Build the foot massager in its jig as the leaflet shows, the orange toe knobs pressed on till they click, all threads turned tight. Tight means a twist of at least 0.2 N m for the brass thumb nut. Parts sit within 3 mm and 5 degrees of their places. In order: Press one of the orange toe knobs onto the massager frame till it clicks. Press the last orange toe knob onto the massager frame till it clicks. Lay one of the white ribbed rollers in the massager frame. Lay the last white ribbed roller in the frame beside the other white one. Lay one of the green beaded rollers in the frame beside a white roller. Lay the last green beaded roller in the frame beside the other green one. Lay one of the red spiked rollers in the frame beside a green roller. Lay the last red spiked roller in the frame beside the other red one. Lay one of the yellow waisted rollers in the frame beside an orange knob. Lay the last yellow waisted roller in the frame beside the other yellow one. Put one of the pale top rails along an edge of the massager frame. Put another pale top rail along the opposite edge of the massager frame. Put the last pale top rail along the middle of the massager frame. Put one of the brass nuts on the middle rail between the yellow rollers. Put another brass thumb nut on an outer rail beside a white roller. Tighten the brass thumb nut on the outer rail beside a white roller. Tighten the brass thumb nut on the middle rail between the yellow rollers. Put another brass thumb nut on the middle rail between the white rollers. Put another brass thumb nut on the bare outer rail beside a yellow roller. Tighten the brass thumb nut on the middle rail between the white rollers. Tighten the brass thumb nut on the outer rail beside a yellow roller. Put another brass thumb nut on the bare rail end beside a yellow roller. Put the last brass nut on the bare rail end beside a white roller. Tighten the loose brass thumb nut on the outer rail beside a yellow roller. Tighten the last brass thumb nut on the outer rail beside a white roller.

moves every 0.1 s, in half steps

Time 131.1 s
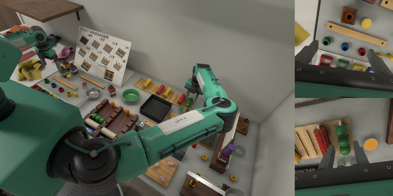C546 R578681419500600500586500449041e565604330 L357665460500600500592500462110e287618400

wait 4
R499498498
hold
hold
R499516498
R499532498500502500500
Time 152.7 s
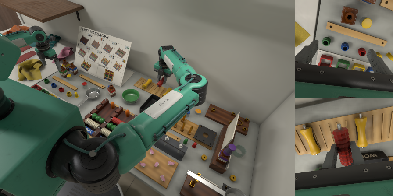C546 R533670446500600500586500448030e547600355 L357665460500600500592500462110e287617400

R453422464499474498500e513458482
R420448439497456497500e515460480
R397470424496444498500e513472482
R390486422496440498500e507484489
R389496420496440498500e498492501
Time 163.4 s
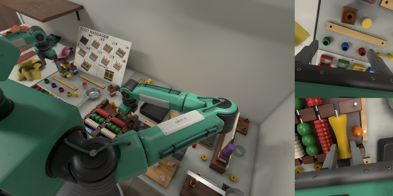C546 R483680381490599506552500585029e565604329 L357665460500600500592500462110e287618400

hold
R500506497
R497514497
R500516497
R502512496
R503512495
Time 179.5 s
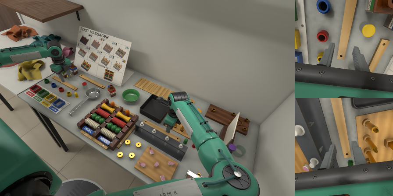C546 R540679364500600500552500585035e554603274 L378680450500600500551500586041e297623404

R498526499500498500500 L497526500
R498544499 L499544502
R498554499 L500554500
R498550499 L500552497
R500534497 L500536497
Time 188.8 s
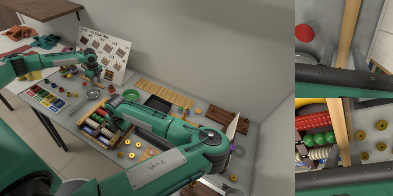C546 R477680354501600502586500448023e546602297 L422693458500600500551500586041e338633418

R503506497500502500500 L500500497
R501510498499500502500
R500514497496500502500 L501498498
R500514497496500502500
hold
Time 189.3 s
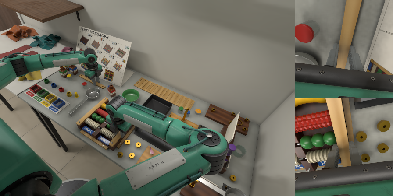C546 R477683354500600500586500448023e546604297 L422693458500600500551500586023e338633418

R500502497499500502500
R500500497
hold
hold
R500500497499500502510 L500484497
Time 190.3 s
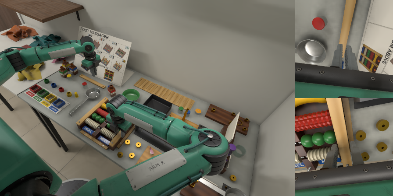C546 R477681354499600499586501448028e546604297 L422675458500600500551500586008e337627420

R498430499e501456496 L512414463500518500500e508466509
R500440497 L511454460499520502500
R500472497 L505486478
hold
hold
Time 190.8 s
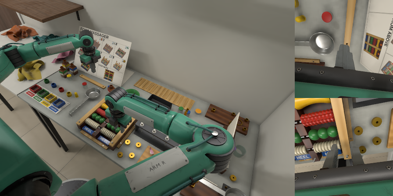C546 R477671354499600499586501448028e547597296 L424663453500600500559501580000e338622421

L500498497
L500496497500500500510
R500498497 L500506500500498500500
L498520506500496500530
L496544512500492500500
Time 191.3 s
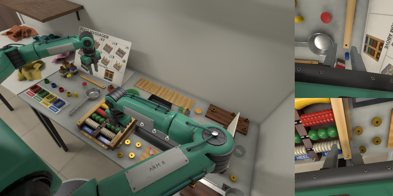C546 R477671354499600499586501448028e547597296 L424666454500600499558501582031e338623421

L495566519501488498510
L495568519501488498500
L496550515501492498500
L499526507502496501500
L500508500502498501500
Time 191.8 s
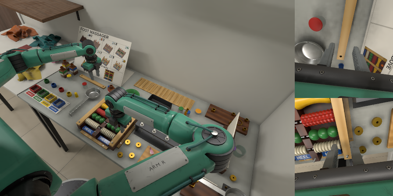C546 R477671354499600499586501448028e547597296 L423680458499600500551500586041e338629420

hold
hold
L500500497
L500510497
L500524497
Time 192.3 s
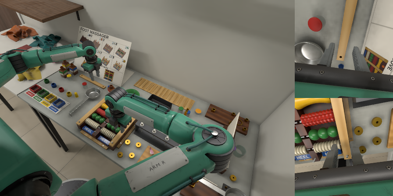C546 R477671354499600499586501448028e547597296 L423681458500600500551500586041e338629419

L500542497
L500554497e507518495
L500548500e505512497
L498534499e507512498
L500518497
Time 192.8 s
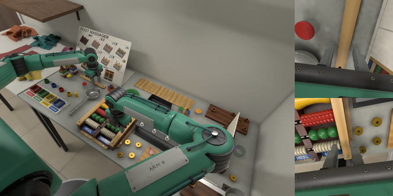C546 R477671354499600499586501448028e547597296 L423693458500600500551500586041e339633418

L500508497500500500460
hold
hold
hold
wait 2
R500482497 L500482497
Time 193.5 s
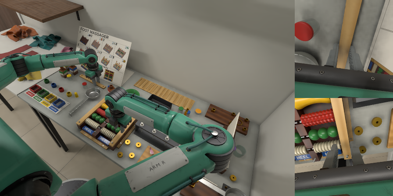C546 R477671354499600499586501448028e547597296 L423694458500600500551500586023e339634418

R504462495 L500462497
R524444486500496500500 L500428497
R551438475500492500503 L500402497
R587450459500486500500 L501388496
R612470447500484500500e537492378 L502392488500504500500e507460511
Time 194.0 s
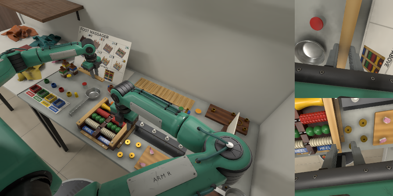C546 R487659350499600499588501453031e551592284 L422675458500600500551500586023e338627420

R626486440501482498500e532500369 L513412462500518500500e505464509
R625494441501480498500e523506370 L522436428500536500500
R625498441500480500500e512514381 L529460400500550500500
R623500443500482500503e505516386 L535476387500556500500
R625500441500482497500e499518393 L540490378500560500500
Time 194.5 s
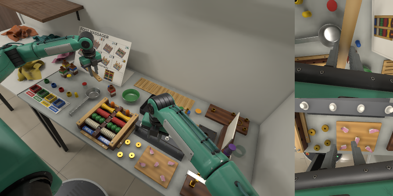C546 R519657335498600500595502469034e556594249 L429660439500600501577499564023e339622421

R625500441500480497500e493514404 L539496375499562502500
R625498441501480498500e488510413 L539500372499564502500
R622498444501480498500 L538500376500562500500
R626498445500480497500 L539498375500562500500e556484507
R626498450500480497503 L538500376500562500500e565480506
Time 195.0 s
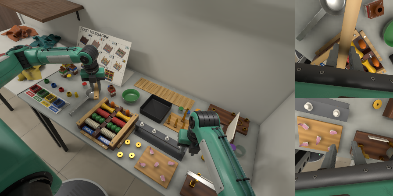C546 R553657319499600500599501486034e553597226 L440659406500600501599500512023e350622422

R626498455500480497500 L537502381499560502500e574492501
R628498459500480497500 L537508381497558500500
R629498468500480497500 L534518388498556499500
R630498476501480498503 L529534397500552500500
R629504486500482497500 L524554419500542500500
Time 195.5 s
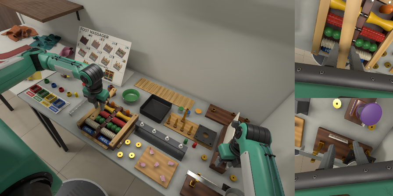C546 R584657310499600500600501502040e552599223 L449662379500600501594500465023e370624421

R623514494500482497500e514496555 L515568443500528500500
R594540499500486497500e514502555 L505560471498514499500
R563562502500490497500e511512547 L499544489
R528586500e508522535 L498522499
R507592503
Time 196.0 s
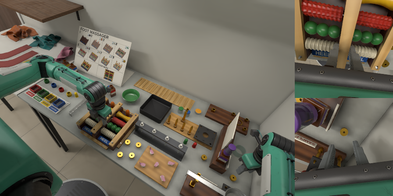C546 R610670307499600500599501515040e555601233 L452677368500600500586500449023e375632418

R497578503
R495552503
R496522502
R496504502
hold
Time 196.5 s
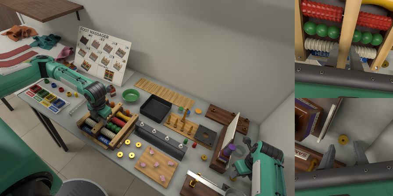C546 R610683308500600500599500515040e555605236 L452677368500600500586500449023e375632418

hold
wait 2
L494498501
R494496501
hold
hold
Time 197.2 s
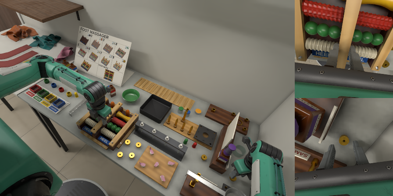C546 R609683308500600500599500515040e555604235 L452677369500600500586500449023e374632418

hold
L500506500504502498500
R497496500 L500512500508504496500
L500512500504502498500
L497508500
hold
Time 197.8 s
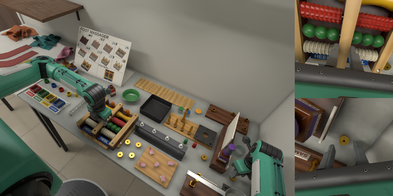C546 R609683308500600500599500515040e555604236 L452679369501600503585501448023e375632418

L494502501500498500500
L496502502
L496504502499498502500
L496504502
L496504499497500500500
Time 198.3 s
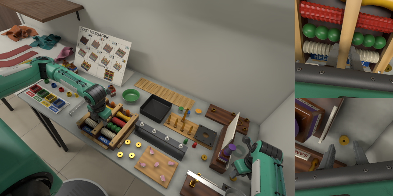C546 R609683308500600500599500515040e555604236 L452681369500600502586501449023e374633418

L500504497
L503504497
L503502497
L500502497
L496502499
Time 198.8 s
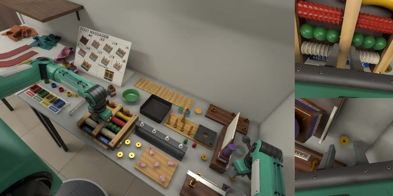C546 R609683308500600500599500515040e555604236 L453682369500600502586501449023e375634417

L493504502499500502500
L494506501
L498508499497500500500
hold
hold
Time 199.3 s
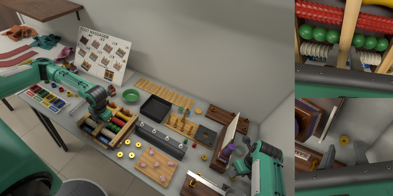C546 R609683308500600500599500515040e555604236 L452683369499600500586500449023e374635417

hold
hold
R497506500 L498502499499500502510
R497516500 L498502499499500502505
R498532499 L498498499
R498540499 L497494500
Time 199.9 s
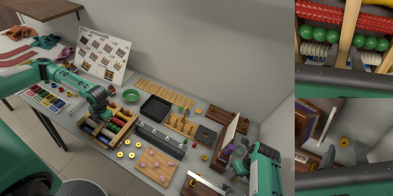C546 R609687308500600500599500515040e555606237 L452683369499600500586501449028e374635417

R498536499 L497480500
R497522500 L497462500
R497512500 L497436500e507464511
R497504500501500498460 L500420497500498500500e515456510
L520424488501486498500e538462500
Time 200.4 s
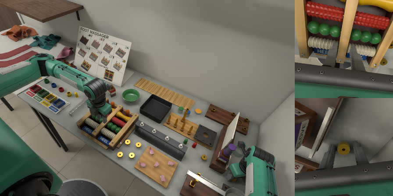C546 R609693308500600500599500515039e556608238 L452671369499600500586501449028e376628419

R497498497500500500500 L546442475500470500505e562460493
L577462459500450500500e593468477
L601476448500434500508
L613488442501428498500
L615498444501426498503
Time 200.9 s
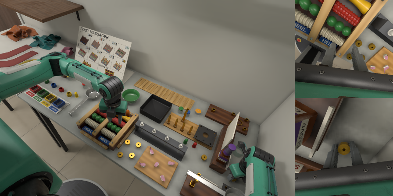C546 R609693308500600500599500515026e556608238 L471662360499600499599501488036e400622411

L609506444501428498500
L601514448500432497500
L582530459500446497500e567514443
L558548472500462497500e545516457
L528568487501480498500e520530472
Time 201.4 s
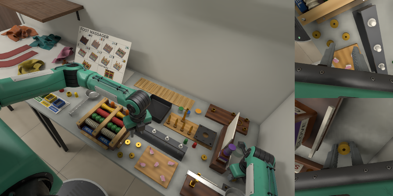C546 R609693308500600500599500515026e556608238 L498668347499600500589501546039e421625396

L508580496
L498570499
L497548500500500497500
L497522500
hold
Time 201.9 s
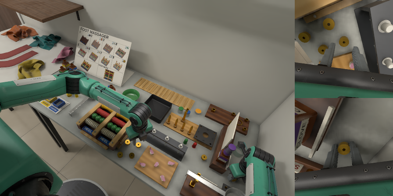C546 R609693308500600500599500515026e556608238 L500683346500600500587500549039e420633393

hold
L499506502
L499516502
L497532500
L497540500
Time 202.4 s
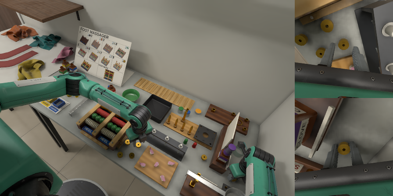C546 R609693308500600500599500515026e556608238 L500687346500600500587500549039e419635393

L497538500
L497526500
L498512499
L498504499500500500461
hold
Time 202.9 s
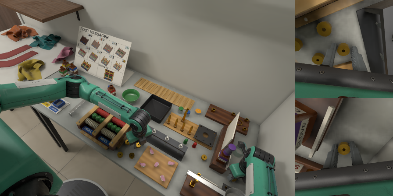C546 R609693308500600500599500515026e556608238 L500693347500600500587500549026e419638392

L497500500
hold
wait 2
R497480500 L497482500
R497458500 L497462500e506478505
R498422499e499474492 L497426497e511460509
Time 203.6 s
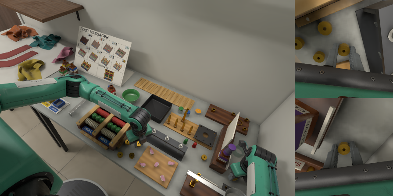C546 R609690308500600500599500515026e555607237 L500690347500600500587500549025e419636393

R497392497e499466489 L496398499e512450510
R496378499e497466487 L496386499e514446509
R490382500500496500500e498470490 L489392501e511448509
R460406496500478500500 L460418511500498500500e484464526
R424430492500458500500 L427444523500496500500
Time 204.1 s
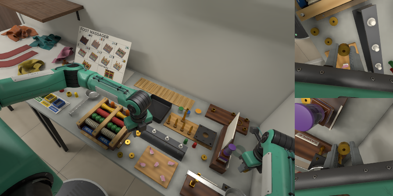C546 R606662308500600501598500521026e554599230 L497664347500600500587500549025e419624397

R389454490500442500500 L394474533500496500500
R369472490499432502500 L377494537500494500500
R361490493499426502500 L370510539499494502500e396494565
R361498501499422502500 L369516541500494503500e390480563
R364500516502420501500 L370518539500494503500e385492553
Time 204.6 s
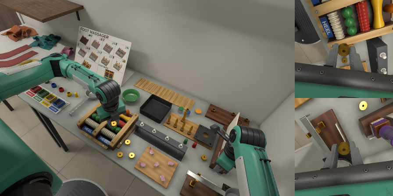C546 R575656306501600500568499573026e550599217 L467663357501600500585499553025e395623413

R366500533500416503500 L370520539499494502500e375510543
R369500554499416502500 L370520539499494502500
R377500570499418502500 L372518541499494502500
R388500582502420501500e524480591 L379518538
R396498588502422501500 L391516533502496501500
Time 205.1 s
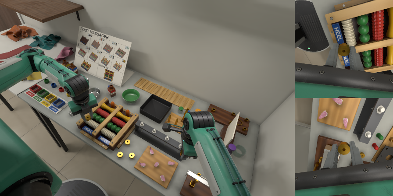C546 R542656321500600500500500600026e554597229 L434667367500600500582500557025e360625422

R402498593500426500500 L417512523502496501500
R405498598502426501500 L446506513
R407498602502426501500e502486638 L474502507499498502500
R408498598502426501500e492490637
R407498600502426501500e483490635 L498500499
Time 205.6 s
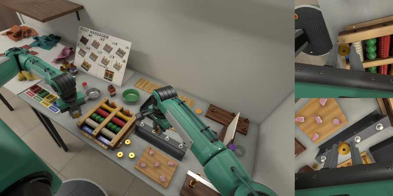C546 R518656347500600500437500577026e556593263 L422669371500600500581500559025e346625421

R407498600502426501500
R407498600503426500500
R405498598503428500500e457502627
R409498596502428501500e446500624
R409498596500428500500e438506622
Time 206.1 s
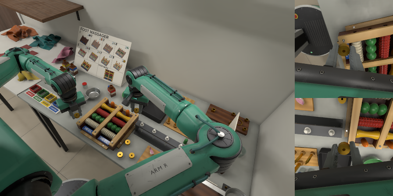C546 R494656374500600500402500521026e546592297 L421669371500600500581500559025e346625421

R411506595503428500500e434512611
R416516591503432500500e429520604
R427536580502440501500e432528587
R443550562502452501500 Le499496502
R467554538503470500500
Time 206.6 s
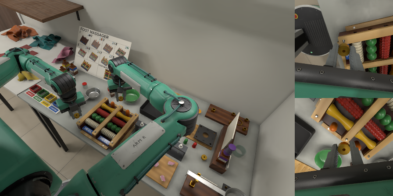C546 R473663396500600499407499464026e528597322 L421670371500600500581500559025e346625422

R487540516503488500500
R500524500
R504506498
hold
hold
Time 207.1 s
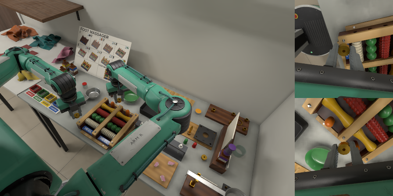C546 R471669399500600500409500459026e526600325 L421669371500600500581500559025e346624422

hold
hold
R501498496
R504498495 L503498497
hold
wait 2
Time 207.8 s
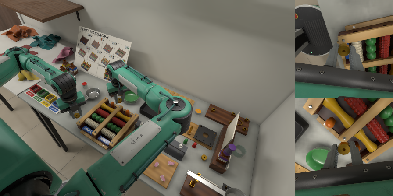C546 R472669398500600500409500459026e526601324 L422669371500600500581500559025e346624422

R498510496
R497522495 L500500497
R498532493 L501510496
R501532496 L499520494
R501528498 L501528496
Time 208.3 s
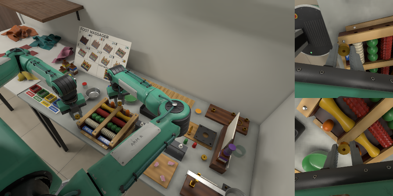C546 R472676398500600500409500459026e526604324 L422672370500600500581500559025e346626421

R501520498 L500532497
R500514497 L500528497
R500514497500508500500 L500518497
R500510497500548500500 L501516498
R500504497500594500500e499506502 L501516498501508498500
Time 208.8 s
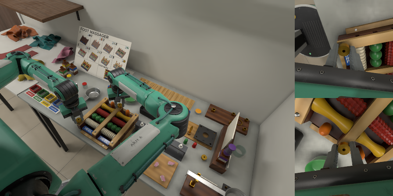C546 R472679398500600500402500481026e526607325 L422679370500600500581500559025e345630420

R500504497500618500500 L501510498500550500500e500492503
R500504497500622500500 L500502497500594500500
R500504497500622500500 L500502497500616500500
R500504497497622500500e496510502 L500502497502620501500
R500504497499622502500 L500502497502622501500
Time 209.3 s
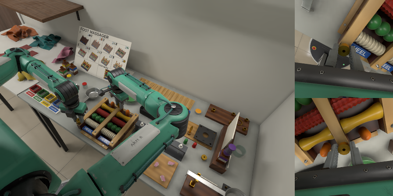C546 R471679398500600500438500578026e526607325 L422679370500600501597500474025e345625421

R500504497500624500500e497502503 L500502497500622500500
R501504498498624499500 L500502497500622500500
R501504498497622500500 L500502497500622500500e505480507
R501504498500622500500e499504502 L500502497500622500500
R501504498500624500500 L500502497501622498500
